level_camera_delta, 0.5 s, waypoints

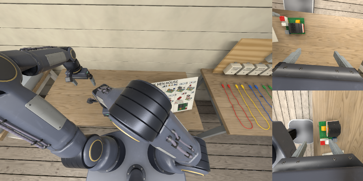R -153 615 244, -1 100 0, -6 0 100, 73. L -332 529 403, 0 100 0, -100 0 2, 110. Base. Camera 836, 0 83 55, 100 0 0

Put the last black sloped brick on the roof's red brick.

R500484475500500500500 L500500500500500500500 B500500500
